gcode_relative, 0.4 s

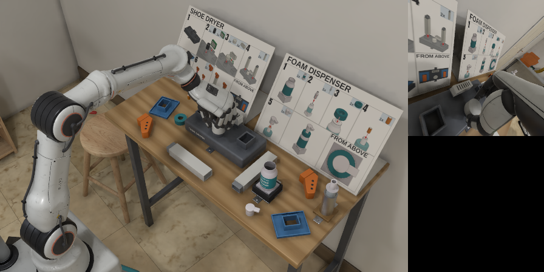R 690 -47 896, 0 -1 -100, 51 -86 1, 22, tips 22 37 176, 21 96 178, 9 64 89, -14 61 80, -31 60 72. Base. Camera -96 -792 1966, 48 50 -72, 70 -72 -3

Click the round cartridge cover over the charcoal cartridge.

G91 G1 X-0.4 Y0.5 Z-0.1 A0.0 B0.0 C0.0 S30.6
M100 (thumb) -1.6 -38.7 11.3
M100 (index) -5.3 38.0 11.1
M100 (ring) 0.0 -0.3 0.2
M100 (little) -0.5 -0.1 0.1
